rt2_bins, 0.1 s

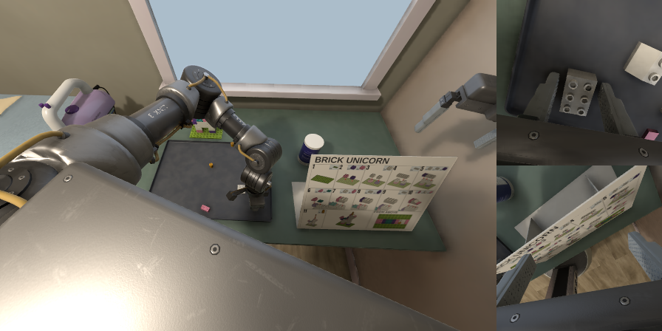R 543 -287 387, 0 0 -100, 0 -100 0, 110. L 353 103 21, 0 1 -100, 86 51 0, 47. Head 23 58. Camera 113 27 697, 48 20 -85, 39 -92 0

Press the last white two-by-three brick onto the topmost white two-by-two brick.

0 128 128 128 128 128 128 0 128 128 129 126 127 128 192 128 128
